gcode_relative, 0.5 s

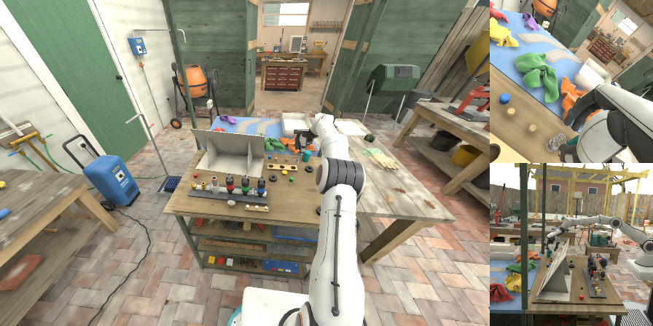R 911 -86 112, 3 0 -100, 100 8 3, 37, tips 21 37 177, 34 95 178, 9 96 178, -14 57 94, -30 56 85. Base. Head 6 40. Camera 28 165 712, 76 9 -64, 11 -99 0

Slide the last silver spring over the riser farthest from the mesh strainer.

G91 G1 X-0.4 Y0.0 Z-28.1 A0.0 B0.0 C0.0 S37.2
